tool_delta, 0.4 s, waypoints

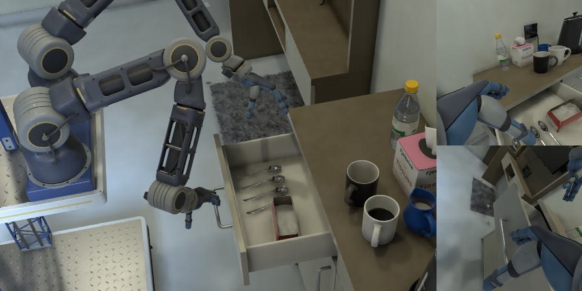R -168 1267 992, 0 100 0, 59 0 81, 81, tips 13 -10 103, 18 89 104, 3 90 105, -11 90 102. L 30 1108 1195, 7 80 -60, -99 0 -10, 81, tips 13 10 103, 18 -89 104, 3 -90 105, -11 -90 103. Camera 1368, -7 71 70, 100 9 0

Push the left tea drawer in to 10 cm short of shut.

R482518501 L500500500t500500500i500500500m500500500r500501500
